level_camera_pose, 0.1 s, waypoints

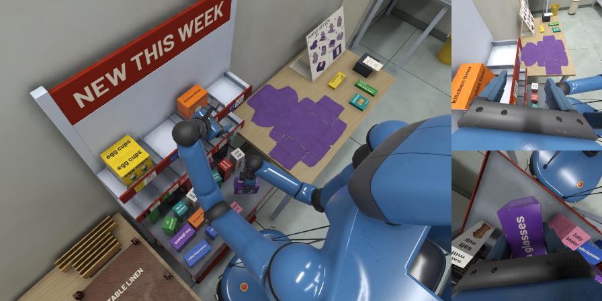R 198 1327 545, 0 100 0, 4 0 -100, 60. L 36 828 586, 46 58 67, 67 27 -69, 79. Base. Camera 2160, 6 87 48, 100 -7 0
R549832386500600500504500400060 L509707396546558567567527431079 B500500500

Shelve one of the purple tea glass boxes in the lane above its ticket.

R558843385500600500566500425057 L528722383550555567560534428079
